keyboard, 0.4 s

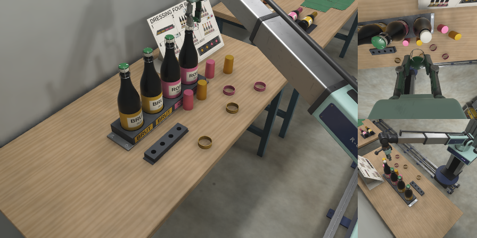R 55 553 1093, 0 100 -1, 67 0 74, 34. Camera 911, 0 70 71, 100 0 0

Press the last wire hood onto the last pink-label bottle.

> a12 r1 w31 q3 x9
